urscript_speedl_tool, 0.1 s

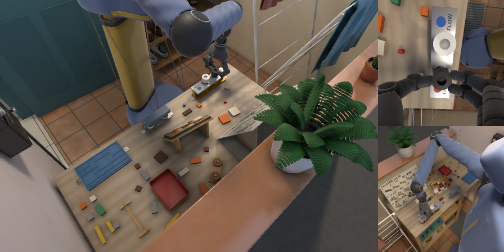R 150 908 951, -2 100 2, -67 -3 74, 31, tips 0 -28 158, 15 26 160, -15 25 160. Base. Camera 1009, 0 84 55, 100 -1 0

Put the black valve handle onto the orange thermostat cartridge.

speedl(in_tool([0.001, 0.000, 0.026, 0.00, 0.00, 0.00]), a=5)
rq_move(227)
set_thumb([0.000, 0.000, 0.000])
set_index([0.000, 0.000, 0.000])
set_middle([0.000, 0.000, 0.000])
set_base([0.000, 0.000, 0.00])
